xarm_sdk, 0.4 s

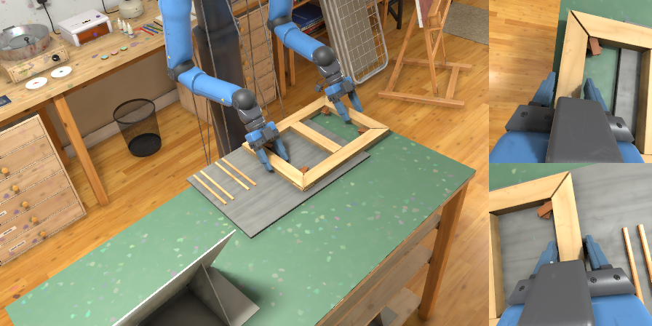R 448 -173 30, 62 3 -79, 5 -100 0, 58. L 428 186 31, 62 3 -78, 5 -100 0, 58. Base. Camera 1387 -829 1028, -66 38 -65, 58 81 -11
right.set_servo_cartesian([447.6, -172.6, 29.8, -179.9, -38.2, 2.5])
right.set_gripper_position(521)
left.set_servo_cartesian([428.5, 185.9, 30.7, 180.0, -38.3, 3.0])
left.set_gripper_position(521)
base.move(0.0, 0.0, 0.0)

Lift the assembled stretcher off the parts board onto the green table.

right.set_servo_cartesian([447.7, -172.6, 29.6, -179.9, -38.2, 2.6])
right.set_gripper_position(313)
left.set_servo_cartesian([428.6, 185.9, 29.9, 180.0, -38.3, 3.0])
left.set_gripper_position(314)
